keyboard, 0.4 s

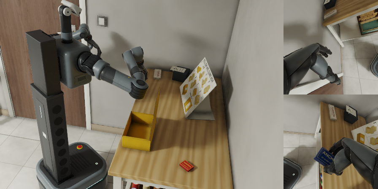R 20 954 1714, -28 93 -24, 68 37 63, 43, tips 16 12 124, 26 72 125, 6 72 125, -15 72 121. L -336 948 2060, -24 97 -9, -90 -26 -35, 88, tips 17 6 124, 28 -99 125, 6 -99 125, -17 -99 121. Base. Camera 1870, 3 53 85, 100 -6 0

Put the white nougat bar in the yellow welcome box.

R> x15 L> d1 B -24 3 -12.1
